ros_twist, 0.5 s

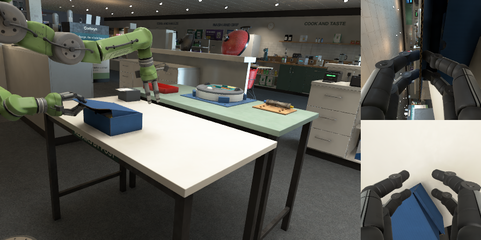R 659 -184 160, 28 2 -96, -53 -83 -18, 36, tips 18 -26 147, 18 26 147, -18 26 147, -18 -26 147. L 426 8 125, 100 0 -4, -4 0 -100, 0, tips 19 8 144, 18 -6 145, -18 -6 146, -18 8 146. Base. Camera -57 -1027 389, 70 65 -28, 69 -72 7

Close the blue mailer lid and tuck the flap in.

right_twist: {linear: {x: 0.047, y: 0.199, z: -0.096}, angular: {x: -0.22, y: 0.13, z: 1.35}}
right_gripper: {position: 0.036}
right_thumb: {thumb_x: 0.000, thumb_y: 0.000, thumb_z: 0.000}
right_index: {index_x: 0.000, index_y: 0.000, index_z: 0.000}
right_middle: {middle_x: 0.000, middle_y: 0.000, middle_z: 0.000}
right_ring: {ring_x: 0.000, ring_y: 0.000, ring_z: 0.000}
left_twist: {linear: {x: 0.000, y: 0.001, z: 0.000}, angular: {x: 0.00, y: 0.00, z: 0.00}}
left_gripper: {position: 0.000}
left_thumb: {thumb_x: 0.000, thumb_y: 0.000, thumb_z: 0.000}
left_index: {index_x: 0.000, index_y: 0.000, index_z: 0.000}
left_middle: {middle_x: 0.000, middle_y: 0.000, middle_z: 0.000}
left_ring: {ring_x: 0.000, ring_y: 0.000, ring_z: 0.000}
cmd_vel: {linear: {x: 0.000, y: 0.000}, angular: {z: 0.000}}
